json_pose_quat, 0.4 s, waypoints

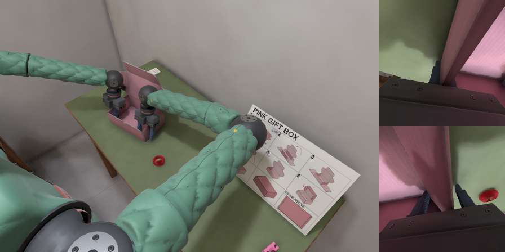R 622 158 26, -35 -1 -94, -2 -100 1, 62. L 638 372 21, -31 2 -95, -6 -100 0, 9. Base. Camera 91 -420 959, 55 34 -76, 51 -86 -2
{"right": {"position": [0.622, 0.158, 0.026], "rotation": [0.005, 0.984, -0.010, -0.178], "gripper": 0.062}, "left": {"position": [0.638, 0.372, 0.021], "rotation": [0.005, -0.987, 0.031, 0.158], "gripper": 0.009}, "base": [0.000, 0.000, 0.000]}

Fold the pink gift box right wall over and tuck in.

{"right": {"position": [0.623, 0.156, 0.014], "rotation": [-0.005, 0.982, -0.023, -0.190]}, "left": {"position": [0.637, 0.377, 0.019], "rotation": [0.006, -0.985, 0.026, 0.171], "gripper": 0.004}}
